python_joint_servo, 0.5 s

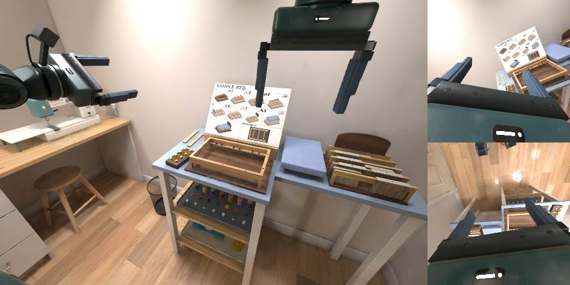R joints 147 9 -117 71 -33 98 -128, 415 -34 432, 0 0 -100, 0 100 0, 110. L joints 49 101 -29 117 86 -19 -17, 497 390 443, 96 -26 -6, -24 -76 -60, 110. Torso joints 370. Base. Head 16 29. Camera 117 25 505, 84 24 -48, 27 -96 0
right.servo_j([2.569, 0.155, -2.048, 1.240, -0.578, 1.714, -2.234])
right.gripper.move(0.110)
left.servo_j([0.857, 1.771, -0.502, 2.045, 1.500, -0.335, -0.297])
left.gripper.move(0.110)
torso.move(0.370)
base.move(0.000, 0.000, 0.000)
head.move(0.273, 0.501)

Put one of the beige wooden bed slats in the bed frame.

right.servo_j([2.570, 0.154, -2.048, 1.238, -0.577, 1.717, -2.235])
left.servo_j([0.954, 1.553, -0.677, 2.027, 1.500, -0.913, 0.215])
